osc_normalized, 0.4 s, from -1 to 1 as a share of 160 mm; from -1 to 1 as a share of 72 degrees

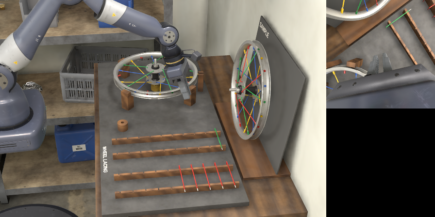R 660 -42 134, 29 -16 -94, -37 -93 5, 14. Base. Camera 334 -1432 1036, 14 82 -56, 98 -17 0

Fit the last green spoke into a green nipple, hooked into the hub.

[0.230, -0.446, -0.102, 0.177, -0.112, -0.522, 0.74, 0.000, 0.000, 0.000]
